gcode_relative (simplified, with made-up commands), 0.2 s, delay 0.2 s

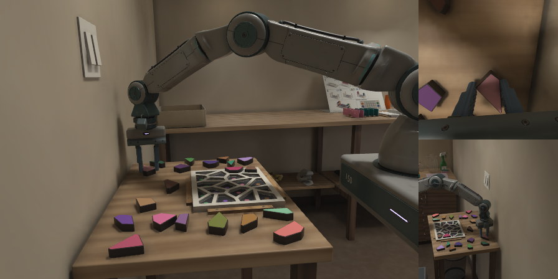R 685 -272 24, 0 0 -100, 98 18 0, 36. Base. Camera 494 641 288, 1 -98 -20, -100 0 -3

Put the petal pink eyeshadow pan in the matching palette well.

G91 G1 X-11.1 Y10.7 Z16.2 A0.1 B0.0 C-2.2 S29.5
